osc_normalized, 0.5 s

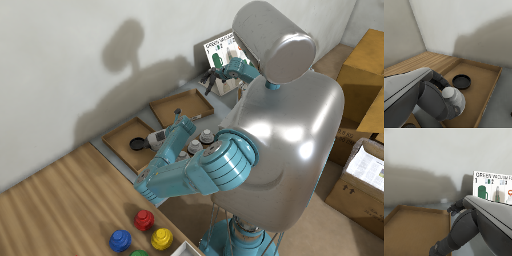R 452 -338 1014, 37 34 -86, 67 -74 0, 89, tips 15 -5 124, 21 99 125, 4 99 125. L 477 27 922, 39 -30 -87, -60 -80 0, 44, tips 15 -18 124, 21 -77 125, 4 -77 125. Base. Camera -115 601 1796, 41 -59 -70, -83 -56 -1

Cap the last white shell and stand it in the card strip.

[0.000, 0.000, 0.000, 0.000, 0.000, 0.000, -0.85, 0.000, 0.000, 0.000, 0.000, 0.000, 0.000, 0.000, 0.000, 0.000, 0.239, 0.046, 0.164, 0.001, -0.001, -0.445, 0.41, 0.001, -0.006, -0.005, -0.001, 0.008, -0.007, 0.001, 0.013, -0.004, 0.000, 0.000, 0.000]
